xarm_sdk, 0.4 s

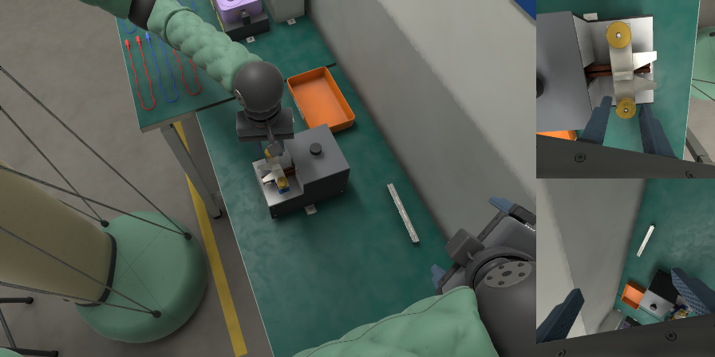R 898 -269 329, 22 56 -80, -61 -56 -56, 110. L 628 28 131, 0 0 -100, -100 4 0, 35. Base. Camera 666 -416 836, -6 47 -88, 99 -6 -10
right.set_servo_cartesian([897.9, -269.2, 329.0, -145.2, 12.7, -38.7])
right.set_gripper_position(850)
left.set_servo_cartesian([627.7, 28.4, 130.8, -180.0, -0.2, -92.1])
left.set_gripper_position(267)
base.move(0.0, 0.0, 0.0)

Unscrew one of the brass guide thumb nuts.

right.set_servo_cartesian([897.6, -269.5, 329.3, -145.2, 12.7, -38.7])
left.set_servo_cartesian([626.6, 28.4, 132.0, -180.1, -0.2, -105.5])
